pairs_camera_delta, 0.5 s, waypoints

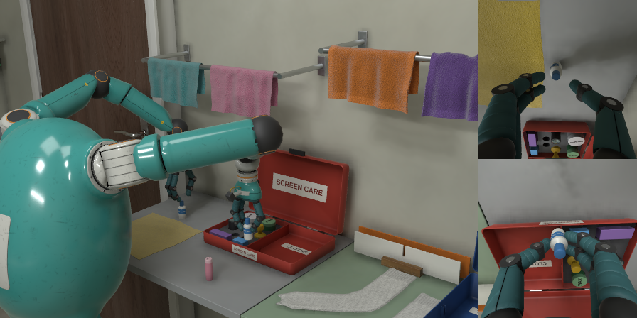R 30 199 1803, 3 95 30, -75 -18 64, 17, tips 0 -17 145, 12 19 147, -12 16 146. L -195 122 2115, 4 95 31, 67 -26 70, 38, tips 0 28 146, 12 -27 147, -12 -27 147. Base. Camera 846, -4 -95 -31

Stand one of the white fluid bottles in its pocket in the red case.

R: position x=-9 y=-8 z=+86 rotation rx=+0.2 ry=+0.0 rz=-0.1 grip=-15 thumb thumb_x=+0 thumb_y=+6 thumb_z=-2 index index_x=+0 index_y=-7 index_z=-2 middle middle_x=+0 middle_y=-5 middle_z=-2 | L: position x=+0 y=+0 z=+0 grip=+1 thumb thumb_x=+0 thumb_y=+0 thumb_z=+0 index index_x=+0 index_y=+0 index_z=+0 middle middle_x=+0 middle_y=+0 middle_z=+0
